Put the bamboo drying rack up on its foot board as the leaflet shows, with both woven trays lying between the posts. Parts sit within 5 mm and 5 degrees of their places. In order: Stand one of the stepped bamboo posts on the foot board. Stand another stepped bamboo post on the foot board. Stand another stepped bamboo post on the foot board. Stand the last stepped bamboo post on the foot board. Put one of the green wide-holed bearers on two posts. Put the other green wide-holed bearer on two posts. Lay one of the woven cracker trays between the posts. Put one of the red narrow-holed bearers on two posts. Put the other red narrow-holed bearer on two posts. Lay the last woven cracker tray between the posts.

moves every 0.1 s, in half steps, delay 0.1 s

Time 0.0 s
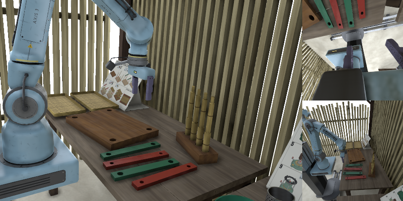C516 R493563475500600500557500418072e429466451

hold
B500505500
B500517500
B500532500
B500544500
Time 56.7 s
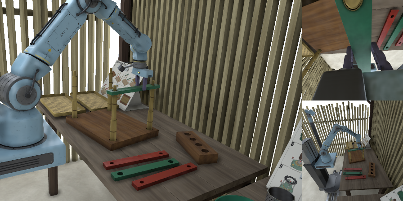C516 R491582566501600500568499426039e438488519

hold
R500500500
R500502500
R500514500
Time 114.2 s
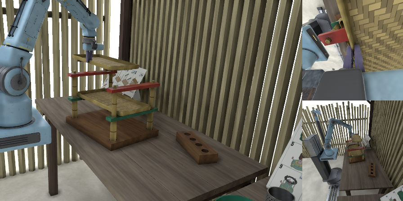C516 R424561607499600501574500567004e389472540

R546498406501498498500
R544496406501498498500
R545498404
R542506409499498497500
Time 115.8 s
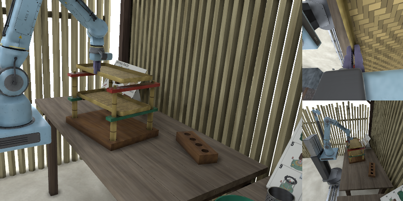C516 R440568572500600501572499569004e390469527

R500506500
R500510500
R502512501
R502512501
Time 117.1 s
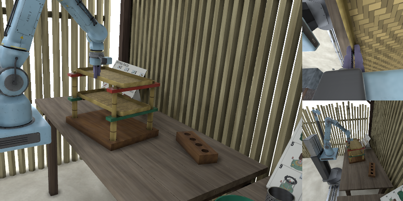C516 R440573572501600501572499570006e392470530

hold
hold
hold
hold
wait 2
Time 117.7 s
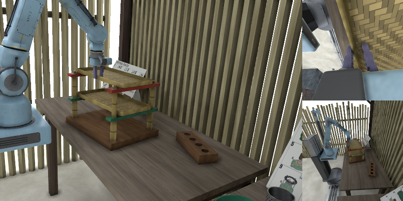C516 R440573572501600501572498570022e392470529

R496484498
R492464494
R488442488
R484432482
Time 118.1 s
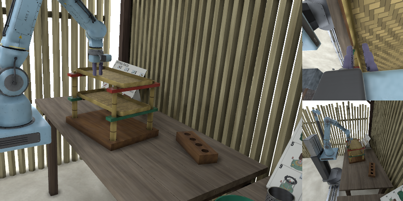C516 R438564570501600502572498569022e387468525

R466434466
R449446451
R443458444
R447466445
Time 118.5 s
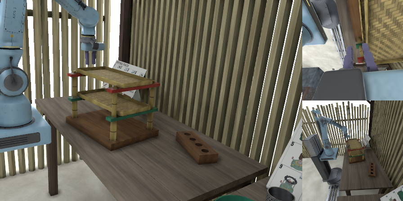C516 R428553560501600502572498569022e373465513

R459476459
R471484471
R485492485
hold
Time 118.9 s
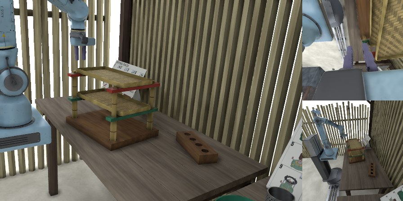C516 R422550554501600502572498569022e364465506

hold
hold
hold
hold
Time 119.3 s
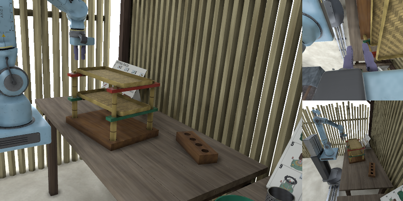C516 R422550554501600502572498570022e364465506

hold
hold
hold
hold
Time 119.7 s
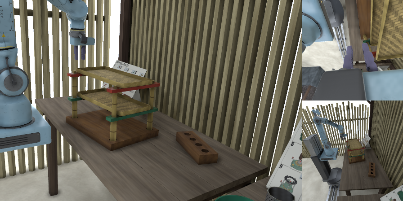C516 R422550554501600502572498570022e364465506

hold
hold
hold
hold
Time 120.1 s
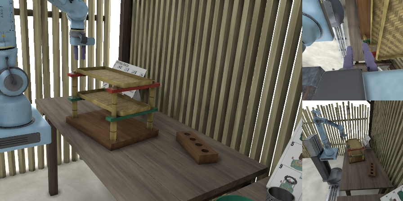C516 R422550554501600502572498570022e364465506

done
